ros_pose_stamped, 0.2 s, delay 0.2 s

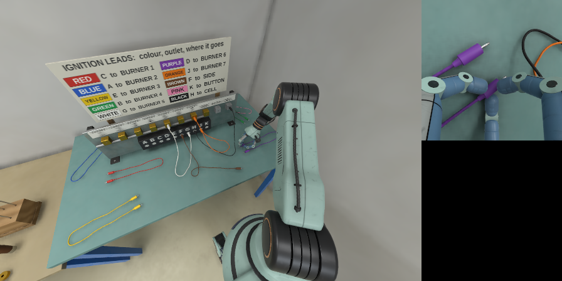R 454 -206 826, -7 52 -85, 80 54 27, 14, tips 0 -14 133, 13 8 132, -13 7 133. Base. Camera 40 181 1547, 57 -24 -78, -38 -92 0
pose: {position: {x: 0.4535, y: -0.2064, z: 0.8263}, orientation: {x: -0.423, y: -0.863, z: -0.229, w: 0.151}}
gripper: {position: 0.0140}
thumb: {thumb_x: 0.0000, thumb_y: -0.0144, thumb_z: 0.1326}
index: {index_x: 0.0134, index_y: 0.0082, index_z: 0.1324}
middle: {middle_x: -0.0128, middle_y: 0.0075, middle_z: 0.1331}
base: {forward: 0.0000, left: 0.0000, turn_left: 0.000}

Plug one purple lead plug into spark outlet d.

pose: {position: {x: 0.4538, y: -0.2058, z: 0.8390}, orientation: {x: -0.423, y: -0.863, z: -0.229, w: 0.151}}
gripper: {position: 0.0000}
thumb: {thumb_x: 0.0000, thumb_y: -0.0114, thumb_z: 0.1297}
index: {index_x: 0.0073, index_y: 0.0045, index_z: 0.1292}
middle: {middle_x: -0.0078, middle_y: 0.0044, middle_z: 0.1295}
base: {forward: 0.0001, left: 0.0000, turn_left: 0.000}
